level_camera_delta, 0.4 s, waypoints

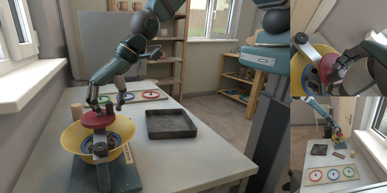R -97 186 388, 1 100 0, -92 0 -40, 32, tips 15 23 124, 23 70 125, 6 70 125. Camera 1198, 0 36 93, 100 1 0

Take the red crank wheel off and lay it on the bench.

R500500500500500500491t500505500i500496500m500495500
